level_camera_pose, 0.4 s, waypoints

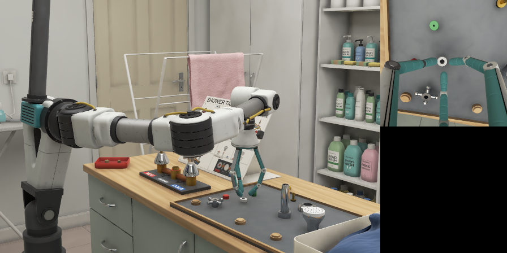R 165 506 1606, 0 100 0, 30 0 -95, 26, tips 0 -21 199, 16 10 199, -16 10 199. Base. Camera 1430, 0 18 98, 100 1 0
R541627651500600500530500405026t500500500i500500500m500500500 B500500500

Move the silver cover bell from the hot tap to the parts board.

R531602665500600500530500405071t500479500i520511501m480511501
